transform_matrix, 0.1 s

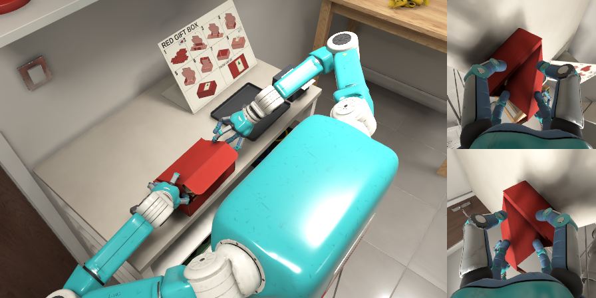R 395 -151 986, 43 59 -69, -90 32 -29, 64, tips 0 -39 123, 39 0 123, 0 39 123, -39 0 123. L 382 97 985, 45 -57 -69, 89 37 28, 67, tips 0 40 123, 40 0 123, 0 -40 123, -41 0 123. Base. Camera -148 447 1901, 43 -48 -76, -76 -65 -2
right matrix: -0.049 -0.903 0.427 0.395 -0.742 0.319 0.589 -0.151 -0.668 -0.288 -0.686 0.986; gripper: 0.064; thumb: 0.000 -0.039 0.123; index: 0.039 0.000 0.123; middle: 0.000 0.039 0.123; ring: -0.039 0.000 0.123
left matrix: -0.095 0.889 0.449 0.382 0.736 0.366 -0.570 0.097 -0.671 0.276 -0.689 0.985; gripper: 0.067; thumb: 0.000 0.040 0.123; index: 0.040 0.000 0.123; middle: 0.000 -0.040 0.123; ring: -0.041 0.000 0.123
base: 0.000 0.000 0.000

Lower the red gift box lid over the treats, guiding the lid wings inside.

right matrix: -0.056 -0.900 0.432 0.393 -0.747 0.324 0.580 -0.171 -0.662 -0.291 -0.691 0.996; gripper: 0.065; thumb: 0.000 -0.039 0.124; index: 0.038 0.000 0.123; middle: 0.000 0.040 0.123
left matrix: -0.094 0.886 0.454 0.381 0.737 0.369 -0.566 0.099 -0.669 0.282 -0.687 0.983; gripper: 0.068; middle: 0.000 -0.041 0.124; ring: -0.036 0.000 0.123
